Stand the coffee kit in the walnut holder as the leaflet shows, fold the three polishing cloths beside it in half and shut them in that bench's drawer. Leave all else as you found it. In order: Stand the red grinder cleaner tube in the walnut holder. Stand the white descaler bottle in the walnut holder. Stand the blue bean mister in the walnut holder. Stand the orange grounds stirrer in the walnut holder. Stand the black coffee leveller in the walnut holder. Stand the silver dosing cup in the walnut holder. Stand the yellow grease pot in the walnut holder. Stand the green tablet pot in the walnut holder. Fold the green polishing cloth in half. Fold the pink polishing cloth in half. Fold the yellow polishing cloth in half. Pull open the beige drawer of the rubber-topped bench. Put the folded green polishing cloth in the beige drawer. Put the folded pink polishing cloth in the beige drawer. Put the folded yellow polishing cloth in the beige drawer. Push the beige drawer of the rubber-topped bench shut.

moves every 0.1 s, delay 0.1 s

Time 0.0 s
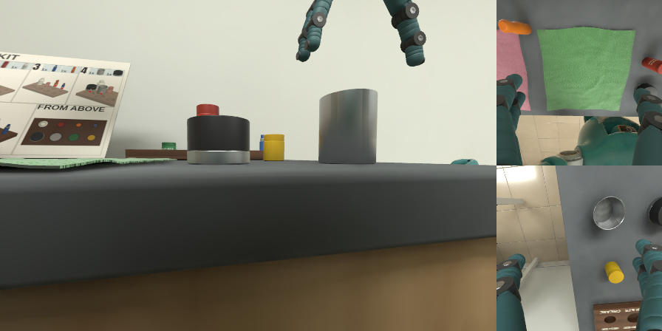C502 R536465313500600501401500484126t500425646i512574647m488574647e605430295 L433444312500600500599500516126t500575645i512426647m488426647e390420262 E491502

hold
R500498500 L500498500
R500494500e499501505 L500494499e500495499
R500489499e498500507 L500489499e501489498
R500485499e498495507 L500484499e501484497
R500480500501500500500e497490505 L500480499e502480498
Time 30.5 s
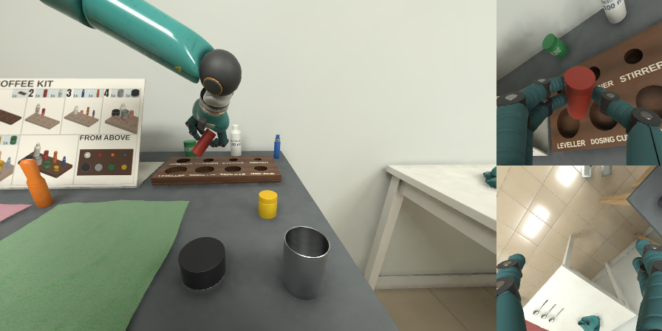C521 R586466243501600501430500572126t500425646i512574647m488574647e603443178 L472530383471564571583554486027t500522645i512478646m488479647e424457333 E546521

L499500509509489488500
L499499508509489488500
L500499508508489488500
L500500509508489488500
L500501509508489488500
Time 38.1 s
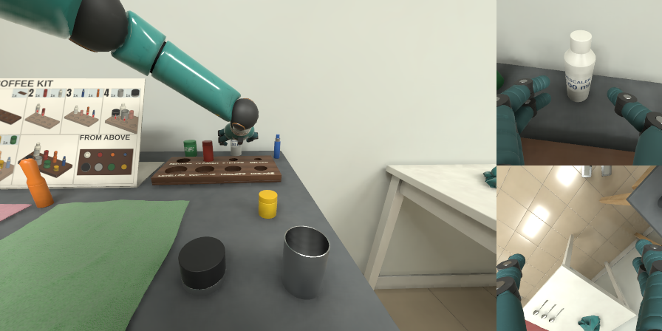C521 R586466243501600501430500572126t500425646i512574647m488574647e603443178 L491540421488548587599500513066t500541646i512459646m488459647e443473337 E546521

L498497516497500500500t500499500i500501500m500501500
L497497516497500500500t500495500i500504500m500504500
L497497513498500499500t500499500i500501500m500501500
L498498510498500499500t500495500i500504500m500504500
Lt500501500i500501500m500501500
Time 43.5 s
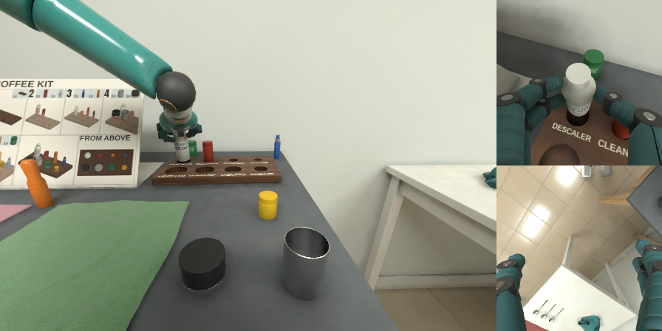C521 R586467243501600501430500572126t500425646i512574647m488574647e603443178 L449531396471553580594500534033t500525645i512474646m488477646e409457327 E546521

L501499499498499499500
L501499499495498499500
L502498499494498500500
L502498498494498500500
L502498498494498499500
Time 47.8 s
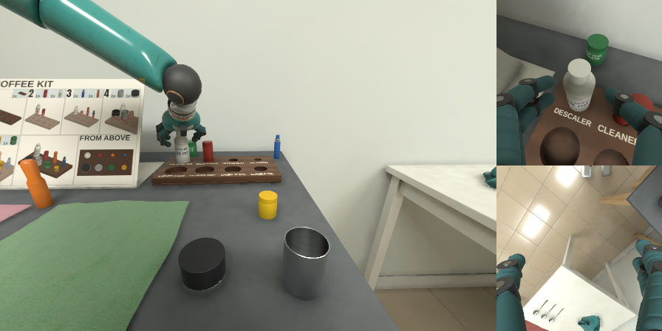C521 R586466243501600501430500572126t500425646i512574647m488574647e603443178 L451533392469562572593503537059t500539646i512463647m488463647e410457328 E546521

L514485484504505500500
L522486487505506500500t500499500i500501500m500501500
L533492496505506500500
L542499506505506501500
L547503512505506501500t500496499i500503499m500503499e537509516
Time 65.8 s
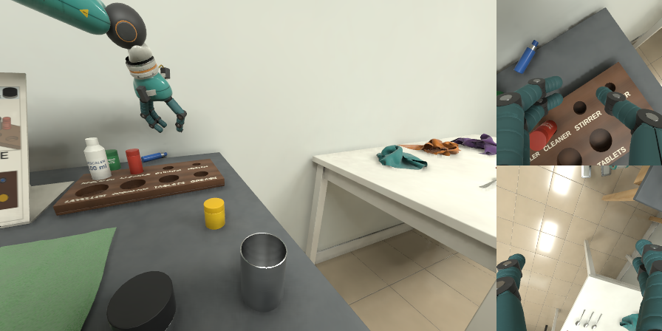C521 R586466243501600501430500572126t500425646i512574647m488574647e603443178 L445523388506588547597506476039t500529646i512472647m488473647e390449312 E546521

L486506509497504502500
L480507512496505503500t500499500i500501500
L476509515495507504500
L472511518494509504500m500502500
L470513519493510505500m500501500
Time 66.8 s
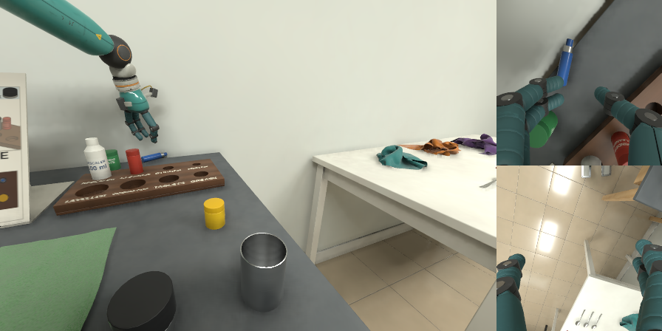C521 R586466243501600501430500572126t500425646i512574647m488574647e603442178 L419534405503596529586513450036t500527646i512474647m488474646e398451319 E546521

L490518510
L494517508
L496513506
L498509503500501500500
L499505502
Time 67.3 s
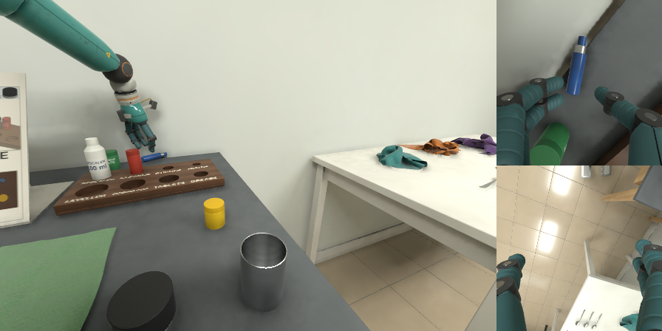C521 R586466243501600501430500572126t500425646i512574647m488574647e603442178 L415543409501596528584514448036t500527646i512474647m488474646e405456325 E546521

hold
hold
hold
L499502502
L497505504
L497507505
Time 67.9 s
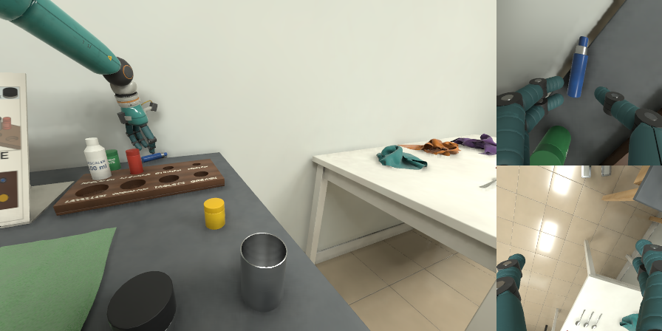C521 R586466243501600501430500572126t500425646i512574647m488574647e603442178 L415544410502596527584513448036t500527646i512474647m488474646e406457326 E546521

L497508505m500501501
L498509504
L498509503
L498510502e506504504
L499511502
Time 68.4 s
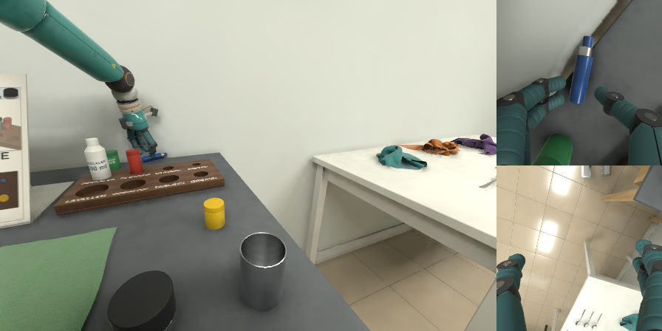C521 R586466243501600501430500572126t500425646i512574647m488574647e603443179 L413549412501596528584514448034t500527646i512476646m488474647e408461328 E546521

L499509502
L499507502i500496501
hold
hold
Li500495500
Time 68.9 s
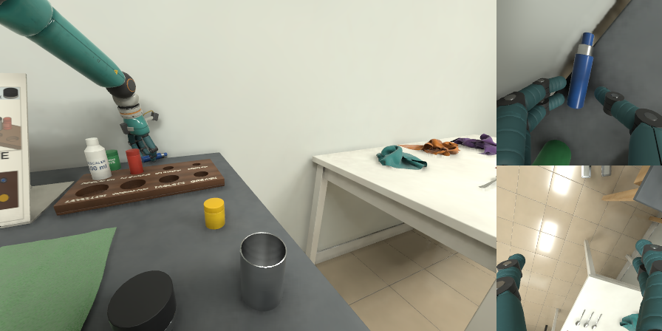C521 R586466243500600501430500572126t500425646i512574647m488574647e603443179 L413552412501596528584514448034t500527646i512477646m488475647e409462329 E546521

hold
Li500494500
L499501501
L500502500t500495500i500501501m500505500
Li500503501m500506500
L499501500t500495500i500504501m500506500
Lt500495500i500506500m500506500
Lt500495500i500506500m500506500
Lt500495500i500506500m500506500
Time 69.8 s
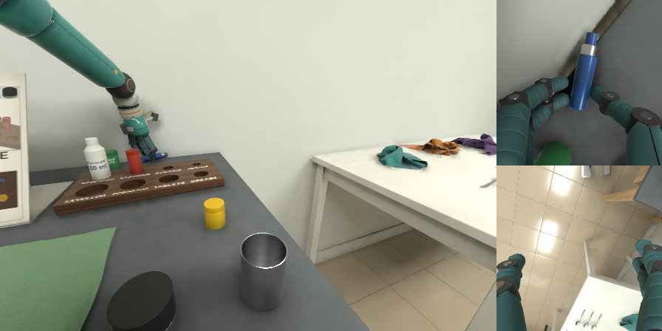C521 R586466243501600501430500572126t500425646i512574647m488574647e603442178 L413552411502596528584514448023t500521646i512480647m488481647e409462329 E546521

Lt500500499i500506499m500501499
Li500506500
Lt500497499i500502499m500504498
Lt500492499i500502499m500506499
hold
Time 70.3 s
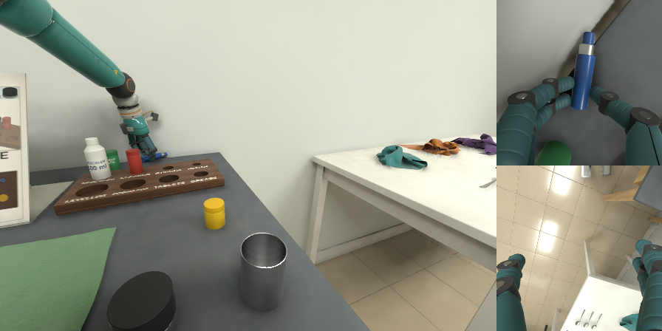C521 R586466243501600501430500572126t500425646i512574647m488574647e603442178 L413552411502596527584513448018t500520645i512486647m488483647e410462329 E546521

Li500503499
Lm500506498
Lt500495498
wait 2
L502500498500501500500
L504500496500503500500
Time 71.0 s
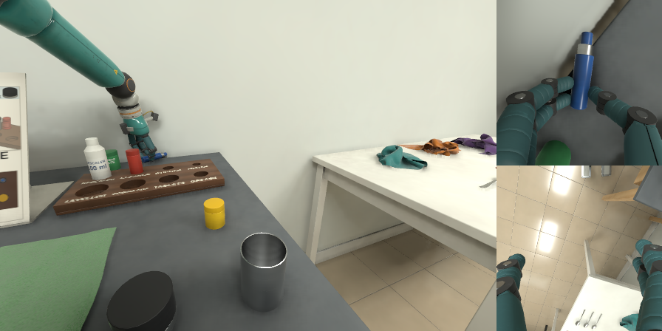C521 R586466243501600501430500572126t500425646i512574647m488574647e603442178 L413552411502596527584513448017t500518646i512486647m488483647e409462329 E546521

L505500494500505500500
L506500493500506500500
L506500493500506500500
L506500493500506500500
L506500494500507500500
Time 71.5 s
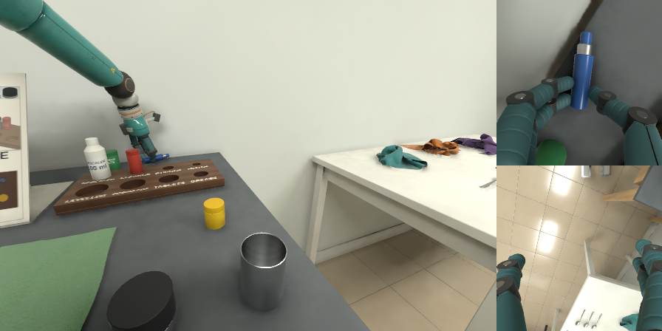C521 R586466243501600501430500572126t500425646i512574647m488574647e603442178 L416552408504596527579514440017t500518646i512486647m488483647e407460327 E546521

L506500494500508500500
L505500496500509500500
L505500497500509500500
L505500498500510500500
L505500498500510500500
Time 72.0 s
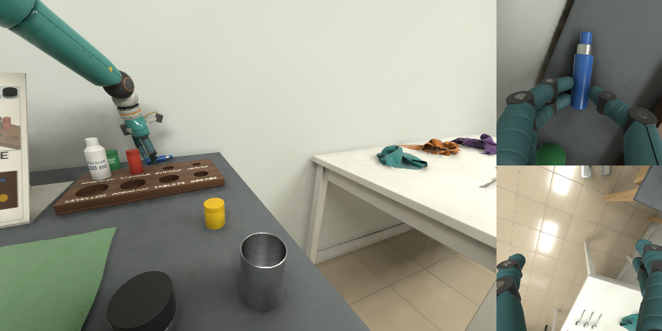C521 R586466243501600501430500572126t500425646i512574647m488574647e603442178 L420552405508596527568514428017t500518646i512486647m488483647e405458326 E546521

L504500498500510500500
L504500497500511500500
L504500497499511500500
L505500498499510500500
L505501498500510500500
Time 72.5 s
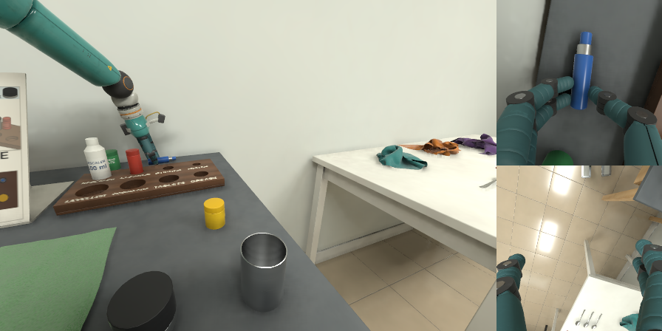C521 R586466243501600501430500572126t500425646i512574647m488574647e603442178 L422552404514596524552513416017t500518646i512486647m488484647e404459325 E546521

L505500498500510500500
L505500497500510500500
L505501497500510500500
L505500497500511500500
L506500498500511500500
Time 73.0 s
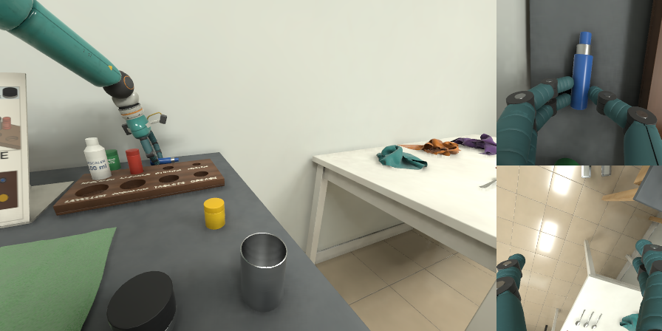C521 R586466243501600501430500572126t500425646i512574647m488574647e603442178 L425552403518596521535514407017t500518646i512486647m488484647e404460325 E546521

L505501498500509500500
L504501498500509500500
L504500498499508500500
L503500499499506500500
L502501500500504500500
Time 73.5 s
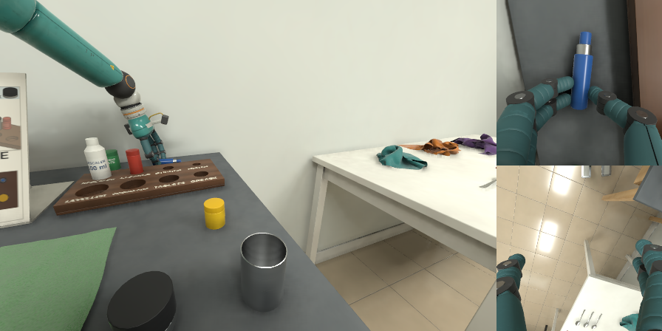C521 R586466243501600501430500572126t500425646i512574647m488574647e603442178 L427552402521596517519513403017t500518646i512486647m488484647e405460326 E546521

L502500499500503500500
L502500499500502500500
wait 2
Lt500496499i500503499m500505499
Lt500499500i500501500m500502500
Lt500501500i500499500m500499500
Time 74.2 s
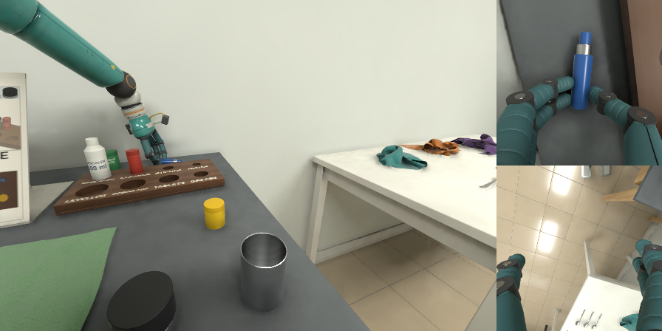C521 R586466243501600501430500572126t500425646i512574647m488574647e603442178 L428552401522596517516513402017t500519646i512486647m488484647e405461326 E546521

Lt500502500i500498500m500498500
Lt500503500i500496500m500496500
Lt500504500i500495500m500495500
Lt500505499i500491499m500493499
Lm500495499
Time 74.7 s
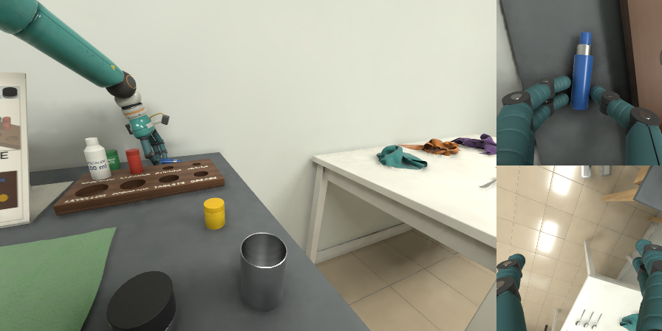C521 R586466243501600501430500572126t500425646i512574647m488574647e603442178 L428552401522596517516513402026t500523646i512481647m488479647e405461326 E546521

Li500496500
Lm500499500
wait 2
L501500500499500501500
L502500501499500503500
L504500501498501505500
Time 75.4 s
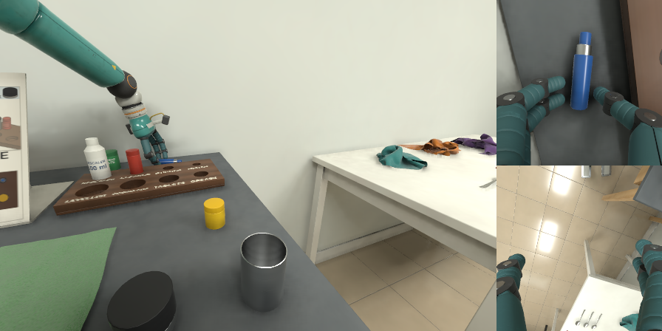C521 R586466243501600501430500572126t500425646i512574647m488574647e603442178 L428552401521597516515513402033t500526645i512476647m488475647e405461326 E546521

L504500500497501506500
L505499501496500508500
L506499501496500509500
L507500501496500509500e518500507
L507500501496500509500i500499500e519501507
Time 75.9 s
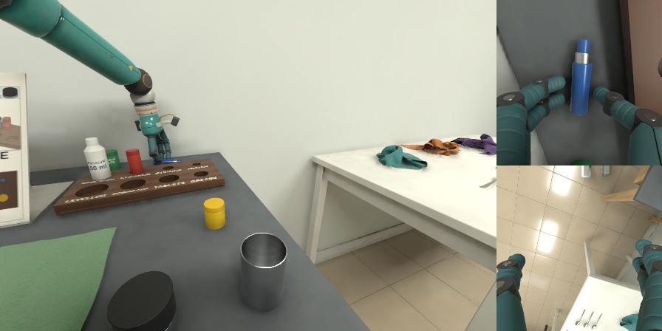C521 R586466243501600501430500572126t500425646i512574647m488574647e603442178 L431552401508599510513509401033t500526645i512476647m488475647e411462329 E546521

L507499501496500509500e520502508
L506500500496500509500
L507500501496500508500
L506500501496500508500
L505500500496500507500
